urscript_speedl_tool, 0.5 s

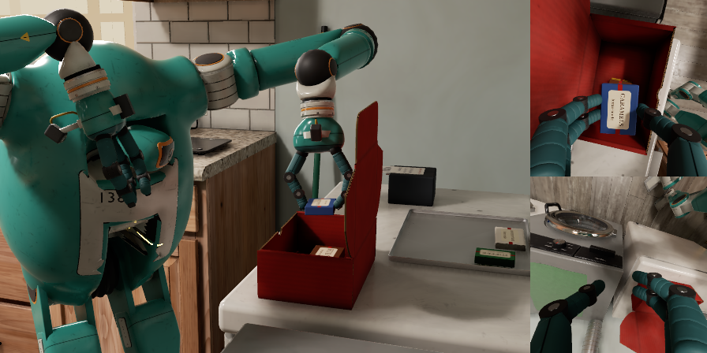R -190 229 893, 35 94 -4, 1 4 100, 37, tips 0 -28 145, 12 27 146, -12 27 146. L 97 302 1105, 3 97 -24, -98 8 17, 45, tips 0 32 145, 12 -30 146, -12 -30 146. Base. Camera 435, 0 23 97, 100 1 0

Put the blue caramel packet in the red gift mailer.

speedl(in_tool([0.000, 0.000, 0.000, 0.00, 0.00, 0.00]), a=5) # right
rq_move(179) # right
set_thumb([0.000, 0.000, 0.000]) # right
set_index([0.000, 0.000, 0.000]) # right
set_middle([0.000, 0.000, 0.000]) # right
speedl(in_tool([0.130, 0.017, 0.129, -0.18, -0.11, 0.24]), a=5) # left
rq_move(194) # left
set_thumb([0.000, 0.000, 0.000]) # left
set_index([0.000, 0.000, 0.000]) # left
set_middle([0.000, 0.000, 0.000]) # left
set_base([0.000, 0.000, 0.000])
